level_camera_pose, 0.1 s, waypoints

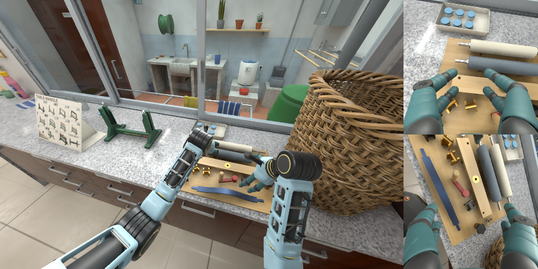R 198 448 302, -11 86 49, 53 -37 76, 112, tips 19 -66 131, 19 66 131, -19 66 131, -19 -66 131. L 27 488 470, 14 79 60, 98 -5 -17, 45, tips 19 31 131, 19 -31 131, -19 -31 131, -19 31 131. Base. Camera 630, 0 65 76, 100 0 0
R550612326489586549553463576112t500500500i500500500m500500500r500500500 L507622368514579560598495483045t500500500i500500500m500500500r500500500 B500500500

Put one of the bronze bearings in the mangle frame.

R547606331487580559552455572112 L507622368515578560598495483045t500499499m500501500
